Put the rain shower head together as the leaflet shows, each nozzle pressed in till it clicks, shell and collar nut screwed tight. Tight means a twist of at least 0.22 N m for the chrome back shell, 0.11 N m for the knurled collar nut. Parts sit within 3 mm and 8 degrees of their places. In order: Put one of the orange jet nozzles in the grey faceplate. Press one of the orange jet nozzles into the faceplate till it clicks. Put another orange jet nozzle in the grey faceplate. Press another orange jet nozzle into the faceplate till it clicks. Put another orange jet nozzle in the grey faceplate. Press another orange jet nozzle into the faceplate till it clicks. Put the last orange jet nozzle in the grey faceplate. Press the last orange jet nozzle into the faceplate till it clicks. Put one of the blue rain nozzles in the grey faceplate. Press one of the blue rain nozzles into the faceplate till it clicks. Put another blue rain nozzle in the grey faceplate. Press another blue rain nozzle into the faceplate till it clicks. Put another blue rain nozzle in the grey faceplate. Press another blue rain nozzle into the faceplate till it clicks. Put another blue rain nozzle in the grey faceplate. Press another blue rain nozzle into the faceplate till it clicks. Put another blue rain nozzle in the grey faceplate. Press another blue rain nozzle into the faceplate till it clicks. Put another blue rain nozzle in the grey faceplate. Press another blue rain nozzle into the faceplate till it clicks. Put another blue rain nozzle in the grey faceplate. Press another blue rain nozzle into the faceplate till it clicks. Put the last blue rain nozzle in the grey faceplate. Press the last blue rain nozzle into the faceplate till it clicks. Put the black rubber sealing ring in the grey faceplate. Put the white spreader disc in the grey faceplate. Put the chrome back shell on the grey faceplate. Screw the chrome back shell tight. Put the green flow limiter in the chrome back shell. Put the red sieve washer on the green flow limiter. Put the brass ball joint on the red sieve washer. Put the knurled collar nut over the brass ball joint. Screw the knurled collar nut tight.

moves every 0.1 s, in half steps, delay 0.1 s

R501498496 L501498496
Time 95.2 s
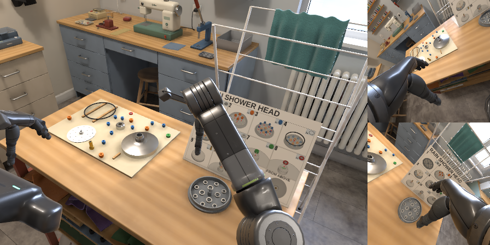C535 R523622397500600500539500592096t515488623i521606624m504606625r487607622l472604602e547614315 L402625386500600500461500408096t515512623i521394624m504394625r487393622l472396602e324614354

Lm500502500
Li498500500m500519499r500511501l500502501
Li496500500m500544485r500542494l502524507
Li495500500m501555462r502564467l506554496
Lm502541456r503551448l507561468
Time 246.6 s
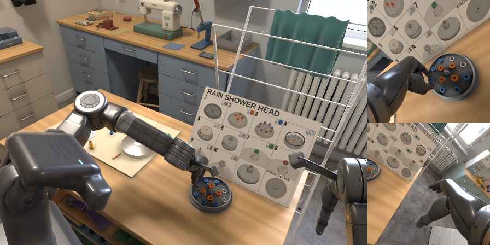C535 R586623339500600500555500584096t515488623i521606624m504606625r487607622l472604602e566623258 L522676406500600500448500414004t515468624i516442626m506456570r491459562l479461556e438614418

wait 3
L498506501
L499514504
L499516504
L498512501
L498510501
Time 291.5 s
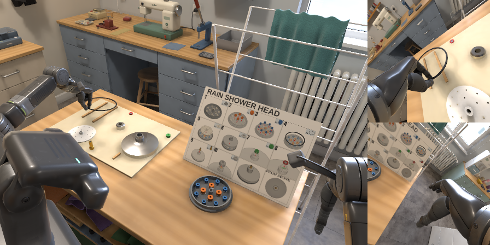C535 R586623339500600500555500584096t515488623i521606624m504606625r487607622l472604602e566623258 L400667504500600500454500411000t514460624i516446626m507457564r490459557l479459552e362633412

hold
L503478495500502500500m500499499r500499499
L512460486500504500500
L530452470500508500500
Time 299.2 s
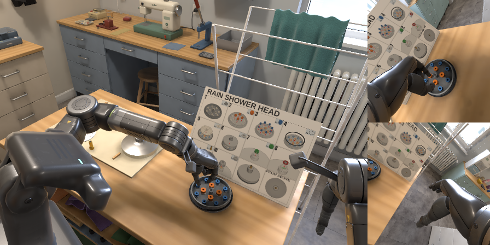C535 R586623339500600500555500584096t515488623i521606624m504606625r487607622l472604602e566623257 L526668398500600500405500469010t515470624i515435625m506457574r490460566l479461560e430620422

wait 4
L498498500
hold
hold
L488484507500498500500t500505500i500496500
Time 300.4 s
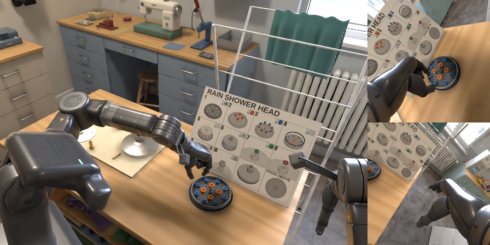C535 R586623339500600500555500584096t515488623i521606624m504606625r487607622l472604602e566623257 L517663404500600499407500463016t515475624i515432625m506456574r490460566l479461560e420619424

L388494567500482500500e387512507
L381498573500480500500e377512498
L381498573500482502500
L379498573500482502500
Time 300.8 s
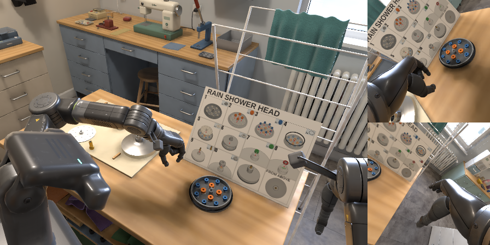C535 R586623339500600500555500584096t515488623i521606624m504606625r487607622l472604602e566623257 L493662419501600500413500450016t515475624i515432625m506456574r490460566l479461560e394622424

L379498571500482502500
L379498573500480500500
L381498571500480500500
L381498571500482502500
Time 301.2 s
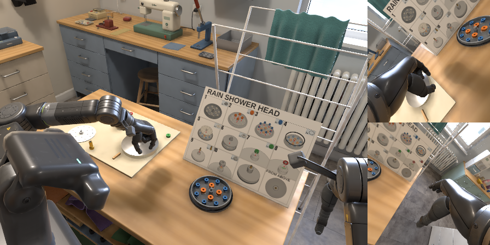C535 R586623339500600500555500584096t515488623i521606624m504606625r487607622l472604602e566623257 L468662434501600499421500439016t515475624i515432625m506456574r490460566l479461560e371629417

L381498573501482502500
L383498572502482500500
L381498573500480500500
L381498571500480502500
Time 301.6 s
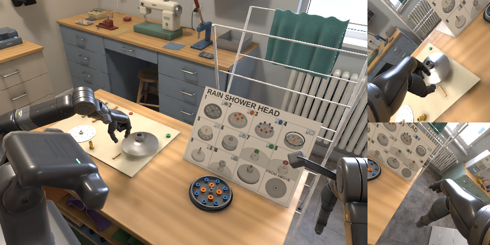C535 R586623339500600500555500584096t515488623i521606624m504606625r487607622l472604602e566623258 L440662452501600499431500428016t515475624i515432625m506456574r490460566l479461560e355635406

L381498571500482502500e457522458
Re500504502 L382498569502482500500e466524465
L382498569502482500500e472520470
L386500568502480500500e481512477
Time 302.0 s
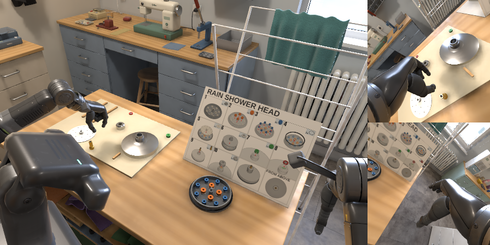C535 R586623339500600500555500584096t515488623i521606624m504606625r487607622l472604602e566623258 L416663467501600500441500419016t515475624i515432625m506456574r490460566l479461560e347639398

L393512564500480502500
L417526549500482500500
L440542534502482500500
L466546518501486502500
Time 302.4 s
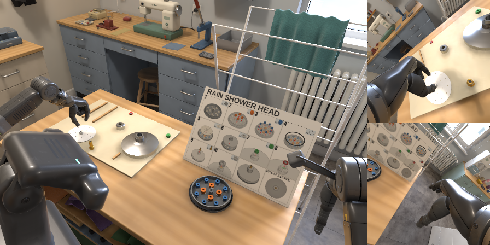C535 R586623339500600500555500584096t515488623i521606624m504606625r487607622l472604602e566623258 L400668476501600499451500413016t515475624i515432625m506456574r490460566l479461560e344641395

L486538505501492502500
L498520500
L500506498
hold
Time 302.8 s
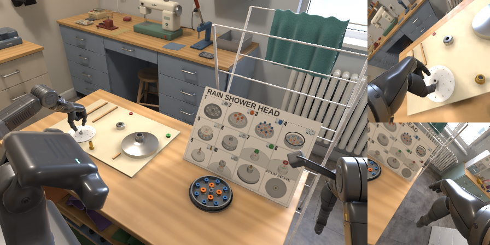C535 R586623339500600500555500584096t515488623i521606624m504606625r487607622l472604602e566623258 L398674478500600500454500411016t515475624i515432625m506456574r490460566l479461560e343641393

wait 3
L503496497
L503496495
hold
hold
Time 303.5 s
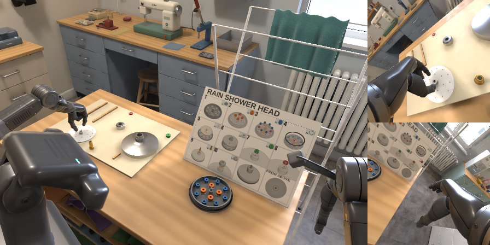C535 R586623339500600500555500584096t515488623i521606624m504606625r487607622l472604602e566623258 L399674477500600500454500411016t515475624i515432625m506456574r490460566l479461560e343641393

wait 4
L501514496
L501530496
L501530496
L501518496
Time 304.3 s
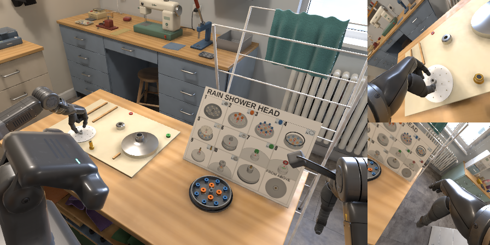C535 R586623339500600500555500584096t515488623i521606624m504606625r487607622l472604602e566623258 L399678477500600499454499411016t515475624i515432625m506456574r490460566l479461560e343641393

L500506498
hold
hold
hold
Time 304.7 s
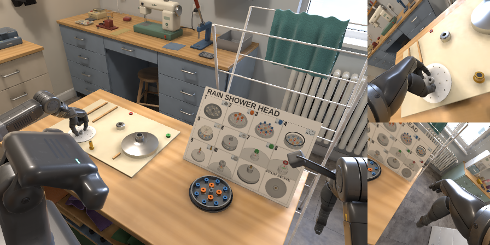C535 R586623339500600500555500584096t515488623i521606624m504606625r487607622l472604602e566623258 L399680477500600500454500411016t515475624i515432625m506456574r490460566l479461560e343641393

Lt500495500i500504500
hold
hold
Lt500496500i500504500
Li500504500
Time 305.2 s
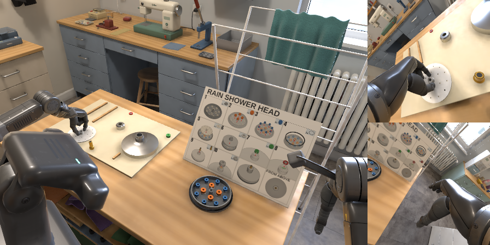C535 R586623339500600500555500584096t515488623i521606624m504606625r487607622l472604602e566623258 L399680477500600500454500411009t515470624i515436625m506456574r490460566l479461560e343641393

Lt500497500i500504500
Lt499496500i500504500
Lt500498499i500503499
Lt501494498i501507498m500500498r500500498l500499498
Lt501490496i502510496m500500497r500500497l501500497
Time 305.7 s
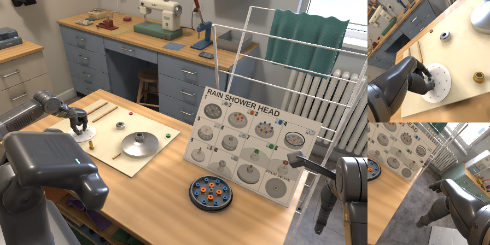C535 R586623339500600500555500584096t515488623i521606624m504606625r487607622l472604602e566623258 L399680477500600500454500411006t515468624i515439625m506456573r490460565l479461559e343641393

L499486498t501489497m500500497l501500497e498506500
L499466496500502498500t501489497i502510497m500500497r500500497l501500497e501506502
L506444493500506498500m500500497r500500497e506502508
L515426489500510500500t500493499i500506499m500500497l500500498e511496515
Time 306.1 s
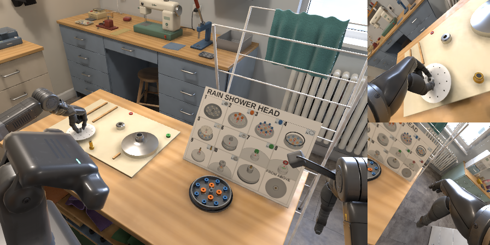C535 R586623339500600500555500584096t515488623i521606624m504606625r487607622l472604602e566623258 L400672476501600500452500412004t515467624i516439625m506456570r490460561l479461555e343641393

L539422477500512500500t500497499i499504499m500500497r500500497l500500498
L572434458500514500500i500504499m500500497r500499498l500499498
L599456444500514502500t501496499l500499499
L611478435500514502500l500499500
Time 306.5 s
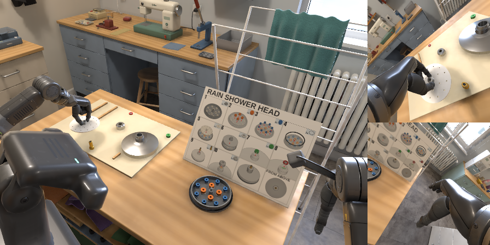C535 R586623339500600500555500584096t515488623i521606624m504606625r487607622l472604602e566623258 L412661469500600500445500417006t515468624i516439625m506456567r490459559l479460553e346639397

L616492432500516500500t501494499i501505499r499499500
L614498432500516500500t501493498i501506498m500500499r499499499l500499499
L614498434500514500500t501492498i501508498m500499498r500499498
L616496432499514498500i501508497r500499498l500499498
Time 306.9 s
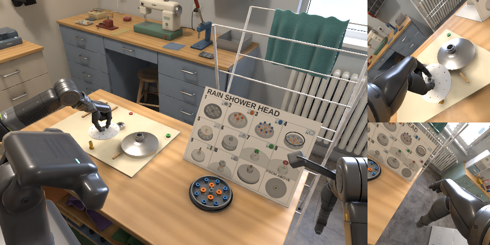C535 R586623339500600500555500584096t515488623i521606624m504606625r487607622l472604602e566623258 L436661456499600500436500423005t516467624i516439625m506456565r490458558l478459553e353635404

L616496432499514498500t501491498i501509497m500499498r500499498
L614498432500514500500t501492498i501508498m500500498
Re500500498 L614498432500514500500t501493498i501506498e575470548
L614498432500514498500t500496499i500503499m500501500e581466545
